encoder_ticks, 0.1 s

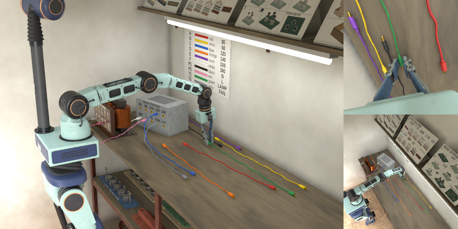R joints -4 76 3 36 -2 59 -85, 765 66 23, 16 3 -99, -99 0 -16, 17. Torso joints 423. Base. Camera -510 -1988 966, 43 84 -31, 89 -46 -1
2004,2916,2077,2457,2031,2717,1077,17,423,0,0,2048

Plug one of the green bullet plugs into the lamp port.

2004,2917,2077,2458,2031,2715,1077,0,423,0,0,2048
